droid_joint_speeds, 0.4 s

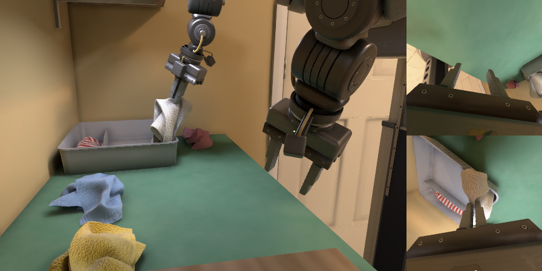R joints 106 15 -124 108 -72 -14 131, 557 -212 199, 34 -25 -91, -69 59 -42, 7. L joints 79 57 -105 121 -48 -2 6, 399 236 119, -1 -47 -88, 62 -70 36, 59. Torso joints 783. Base. Camera 617 674 301, -16 -96 -24, -99 16 0

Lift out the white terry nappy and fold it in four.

[0.15, -0.14, 0.24, 0.26, -0.02, 0.33, -0.20, 0.96, -0.14, 0.07, 0.08, -0.06, 0.19, 0.12, 0.46, 0.46, 0.000, 0.000, 0.000, 0.000]
